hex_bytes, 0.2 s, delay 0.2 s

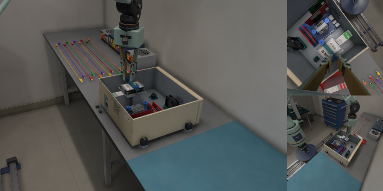R -50 549 1087, 0 100 0, -95 0 30, 21. Base. Camera 1512, 2 52 85, 100 -5 0

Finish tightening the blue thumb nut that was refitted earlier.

800800800801802BF5CAE800800800
